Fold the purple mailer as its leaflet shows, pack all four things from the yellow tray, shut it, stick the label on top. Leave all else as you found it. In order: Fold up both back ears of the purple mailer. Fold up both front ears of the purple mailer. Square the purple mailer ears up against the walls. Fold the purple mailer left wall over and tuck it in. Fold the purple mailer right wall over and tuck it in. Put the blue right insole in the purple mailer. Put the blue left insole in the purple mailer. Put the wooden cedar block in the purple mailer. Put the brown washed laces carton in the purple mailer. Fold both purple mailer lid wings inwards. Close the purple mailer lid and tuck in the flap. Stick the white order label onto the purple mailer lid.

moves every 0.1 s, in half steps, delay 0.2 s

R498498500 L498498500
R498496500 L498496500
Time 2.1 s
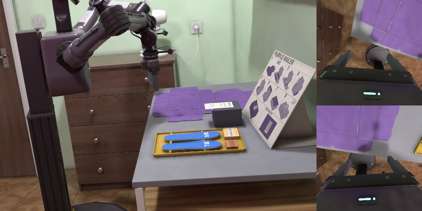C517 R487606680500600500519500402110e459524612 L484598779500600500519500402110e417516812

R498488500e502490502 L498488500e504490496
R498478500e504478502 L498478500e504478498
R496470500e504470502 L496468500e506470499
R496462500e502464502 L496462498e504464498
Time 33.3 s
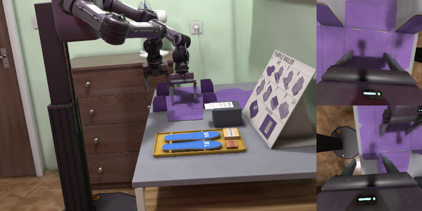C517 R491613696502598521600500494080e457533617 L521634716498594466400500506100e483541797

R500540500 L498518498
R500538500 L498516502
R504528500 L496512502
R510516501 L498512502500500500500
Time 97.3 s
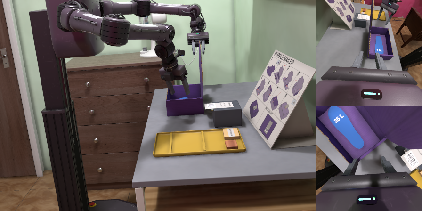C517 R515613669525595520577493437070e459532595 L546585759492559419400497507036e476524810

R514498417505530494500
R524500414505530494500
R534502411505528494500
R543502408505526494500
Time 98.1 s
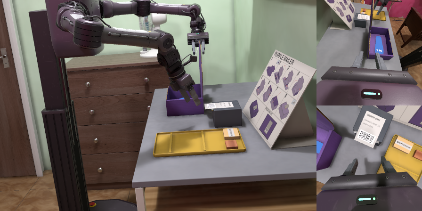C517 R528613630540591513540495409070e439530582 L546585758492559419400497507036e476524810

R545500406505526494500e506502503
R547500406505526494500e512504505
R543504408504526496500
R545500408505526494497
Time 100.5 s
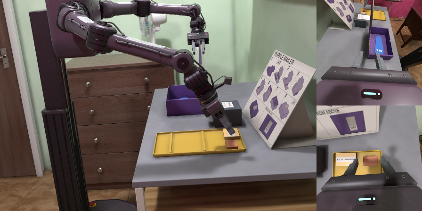C517 R553623575550586499498500400067e448535588 L546585758492559419400497507036e475524810

hold
R498532498500506500500
R498564496500510500500
R498558498
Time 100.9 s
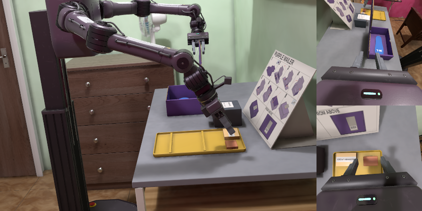C517 R554624575551586499497500400067e448535588 L546585758492559419400497507036e476524810

R498534500500502500476
R498514500
R500500500
R500496502
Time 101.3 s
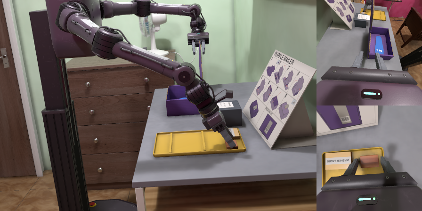C517 R554635575550587497493500400067e452541592 L546585758492559419400497507036e476524810

hold
hold
hold
R496464502e501480494
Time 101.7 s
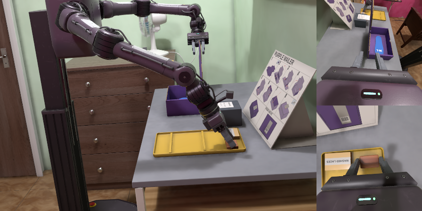C517 R554635575550587497493500400059e453542593 L546585758492559419400497507036e475524810

R491430505e486462479
R476422522
R458432540
R449438550
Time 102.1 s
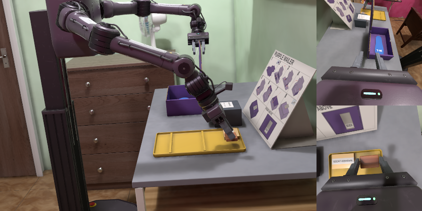C517 R553626576550586497493500400059e450537589 L546585758492559419400497507036e476524810

R447442555
R450456566
R453468578
R456482588
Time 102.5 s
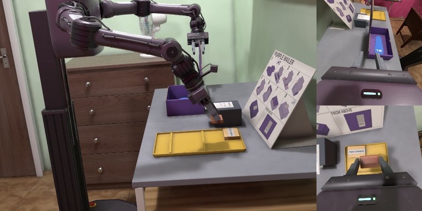C517 R542613587550586496493500400059e437530581 L546585758492559419400497507036e476524810

R459492595
R459498599
R459498599e516500505
R459496599
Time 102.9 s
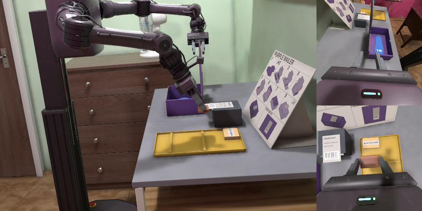C517 R533610607550586497493500400059e431529579 L546585758492559419400497507036e476524810

R459496599
R459498599
R461498597
R461498597
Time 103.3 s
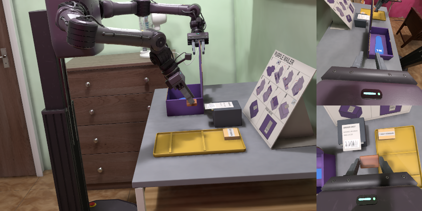C517 R524609629550586497493500400059e434529580 L546585758492559419400497507036e476524810

R465496599e567516536
R475498600
R485500599
R495500602
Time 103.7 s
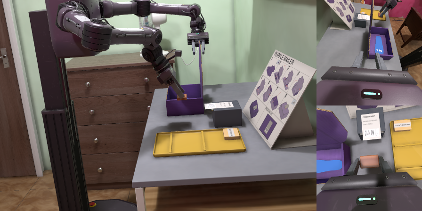C517 R516609651550586497493500400059e445533586 L546585758492559419400497507036e476524810

R505500603e588518590
R509502603500502500500e584512596
R509502603e575498597
R507510593e560494594
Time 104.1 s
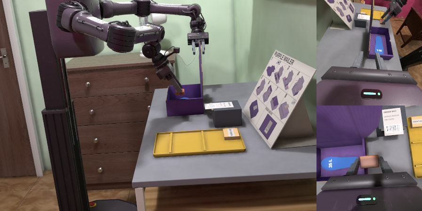C517 R516609674550587497493500400059e464538601 L546585758492559419400497507036e476524810

R507520577e539506578
R503542551
R500562526
R497576508
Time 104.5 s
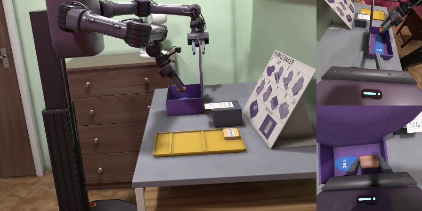C517 R519613693550587496492500400059e477539622 L546586759492559419400497507036e476524810

R498578498
R496558496
R496532498500500500513
R498514498500500500500
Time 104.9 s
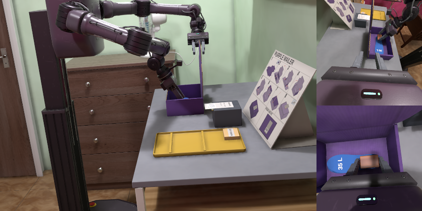C517 R519630695550587496492500400059e476546626 L546585758492559419400497507036e476524810

R498506498
hold
hold
hold
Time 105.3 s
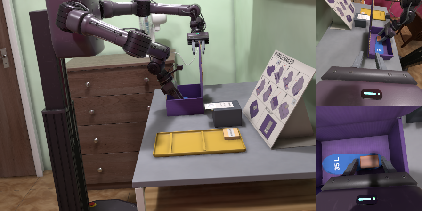C517 R519633696550587496492500400072e475548626 L546585759492559419400497507036e475524810

hold
hold
hold
hold
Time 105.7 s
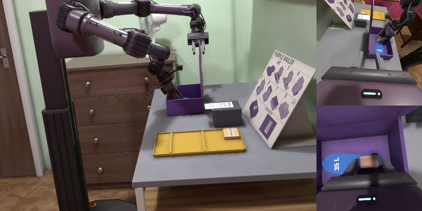C517 R519633695550587496492500400072e475548626 L546585759492559419400497507036e476524810

hold
R498498496
hold
R496500496
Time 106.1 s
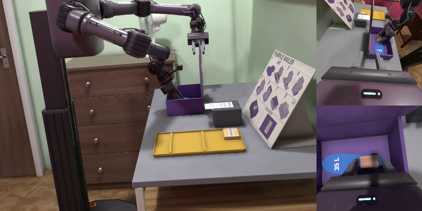C517 R519633695550587496492500400072e475548626 L546585759492559419400497507036e476524810

hold
hold
R498454500e493508493
R498410498e495502491
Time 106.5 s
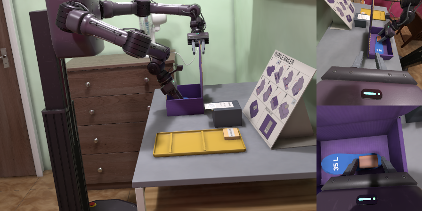C517 R519633695550587496492500400072e475548625 L546585759492559419400497507036e476524810

R497406486e505480490
R497422472500500502504e510458481
R491452441e498442452
R488482411500502504508e475452423
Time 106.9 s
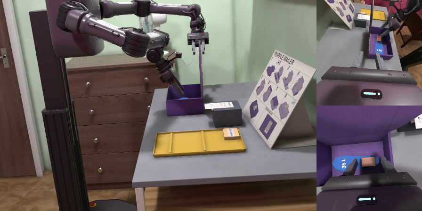C517 R519617693550587497493500400072e474547623 L546586759492559419400497507036e476524810

R487496396501502506500e452474411
R488496394501500506503e440480412
R489496397501500506500
R495496401499500506500
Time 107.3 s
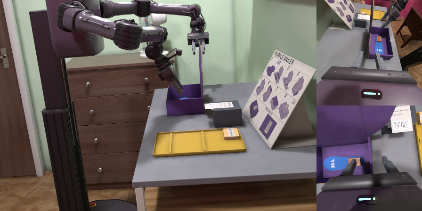C517 R517613674547588496492500400083e469538608 L546586759492559419400497507036e476524810

R509498404500500504500
R525498408500500504504
R538500411500500504500
R548498414
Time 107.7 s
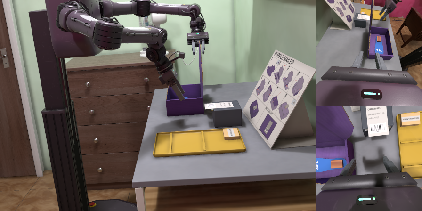C517 R518612652543590497492500400087e454534591 L546585759493559419400497507036e476524810

R554498415502502502500e487488491
R554498415502502504504e498484496
R554496415
R556496417500500502500
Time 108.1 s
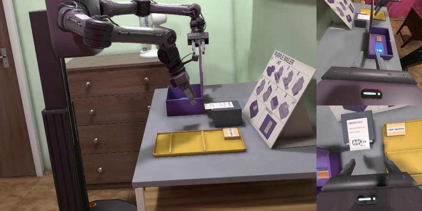C517 R529612633541591497492501400091e447531586 L546585758492559419400497507036e476524810

R556498417
R556498419500500502503
R553506425
R554518433500502502500
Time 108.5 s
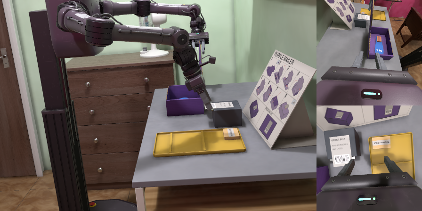C517 R542612614539592497492500400094e448529587 L546585758493559419400497507036e476524810

R553544451
R547560470498500500500
R527542486
hold
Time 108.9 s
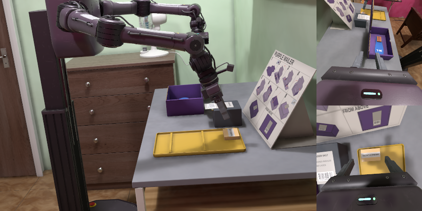C517 R555619600537593497491501400094e456532593 L546585758493559419400497507036e476524810

R494498501
R494498501
hold
R498506502
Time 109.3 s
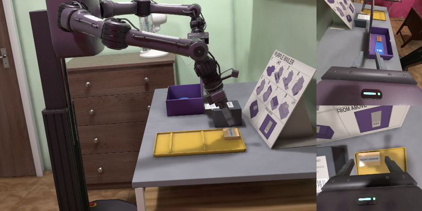C517 R557623599537593497492500400094e460534596 L546585758492559419400497507036e475524810

R500538502
R498566502e521528530
R496558504
R498532502500502498475
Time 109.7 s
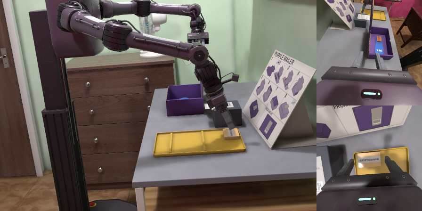C517 R557629599537593497492500400094e461536598 L546585758492559419400497507036e476524810

R500512500
R500502500
R500500500
hold
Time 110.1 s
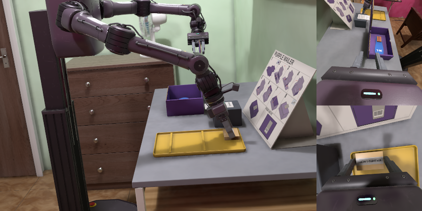C517 R558636600538593497491500400084e462540601 L546585758493559419400497507036e475524810

hold
hold
R498500500
hold
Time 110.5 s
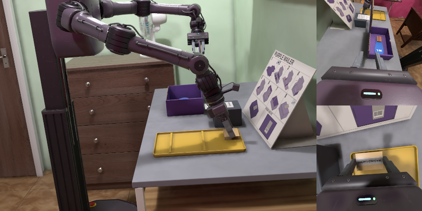C517 R558636600538593497491500400082e463540601 L546585758492559419400497507036e476524810

R498494500
R498466500
R494436501
R477424506
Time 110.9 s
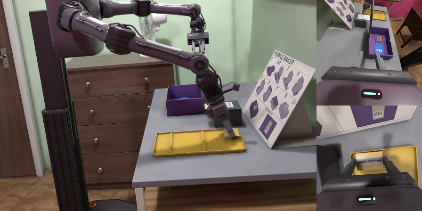C517 R558635600538593497491500400082e463540601 L546585758492559419400497507036e476524810

R462428515
R445436525500498500500e463468462
R435444534
R435456546
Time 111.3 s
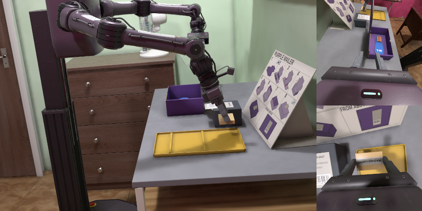C517 R553619602538592496491500400082e456533593 L546585758492559419400497507036e475524810

R438470561502498502500
R441484575500496502500
R444492585
R446496589500498500500
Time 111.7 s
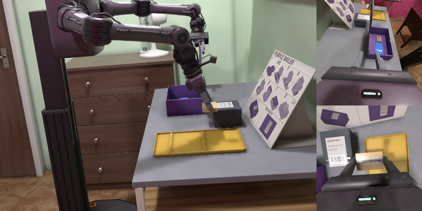C517 R539610613538593497492500400082e447529586 L546585758492559419400497507036e476524810

R446498589502496500500
R444498589e517502510
R446496589500496500500e527500515
R450496590
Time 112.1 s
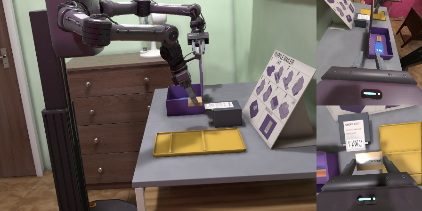C517 R527610633538593498495500400082e446530585 L546585758492559419400497507036e476524810

R457498592500498500500
R469498594500496500500
R481500597
R495500598e574512571
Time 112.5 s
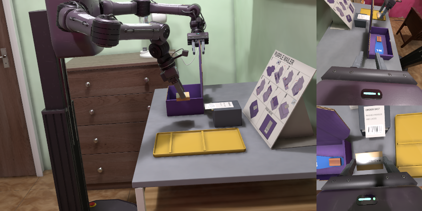C517 R517609653538592499497500400082e452531590 L546585758492559419400497507036e476524810

R503500601500498502500e575504579
R507500603e572490587
R509500603500498500500e564492592
R509500601e550510591
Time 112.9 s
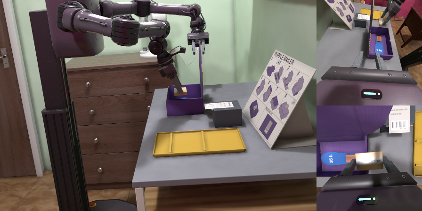C517 R516610676537593499499500400082e468533604 L546585759492559419400497507036e476524810

R507500601502498498500
R507500601502496498500
R507502597
R506510587500498500500
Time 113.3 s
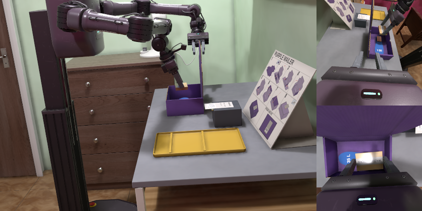C517 R519610699538593500500500400082e479534625 L546585759492559419400497507036e475524810

R505520575
R504542549
R500562524e495524530
R497574506e493528515
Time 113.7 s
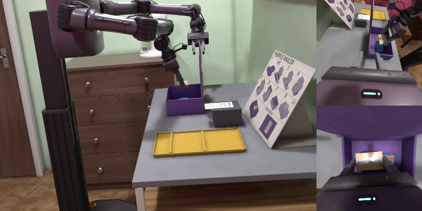C517 R521614718537593500501500400082e483537645 L546585759493559419400497507036e475524810

R498576498e491532509
R498556496
R496530498500500498516
R496514500500500500500
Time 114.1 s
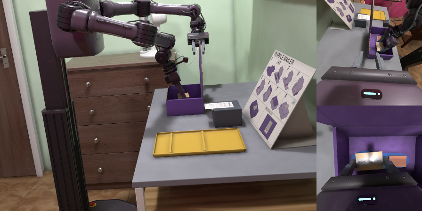C517 R521631720537593500501500400082e482543649 L546585758492559419400497507036e476524810

R498504500
R498500498
hold
hold
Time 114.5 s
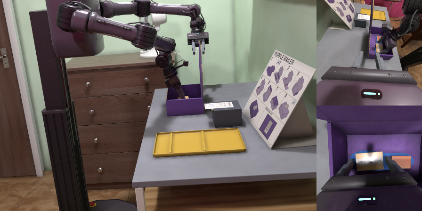C517 R521634720538593500501500400098e481545650 L546585759492559419400497507036e475524810

hold
hold
L494500497
R496500498e498494504 Le509496489
